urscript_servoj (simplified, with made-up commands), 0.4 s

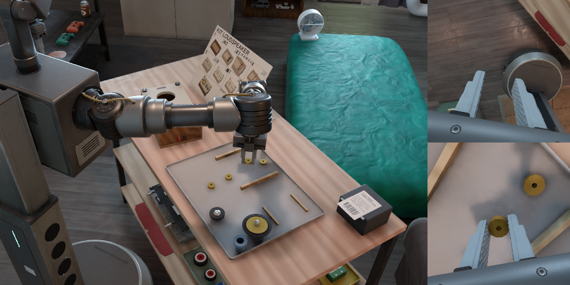R joints 107 69 -125 103 -70 2 -78, 432 -518 844, 0 0 -100, 34 -94 0, 24. L joints 144 56 -131 125 -80 26 -30, 401 400 1052, 0 0 -100, -3 -100 0, 36. Torso joints 694. Base. Camera -653 -958 1892, 68 36 -64, 48 -88 1
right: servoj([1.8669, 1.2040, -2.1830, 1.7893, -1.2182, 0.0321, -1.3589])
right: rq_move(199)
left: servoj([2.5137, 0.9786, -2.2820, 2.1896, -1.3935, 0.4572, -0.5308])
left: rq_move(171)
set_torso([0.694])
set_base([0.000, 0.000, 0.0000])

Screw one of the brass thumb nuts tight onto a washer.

right: servoj([1.8756, 1.1952, -2.1796, 1.8028, -1.2295, 0.0322, -1.3809])
right: rq_move(216)
set_base([0.000, 0.000, -0.0001])
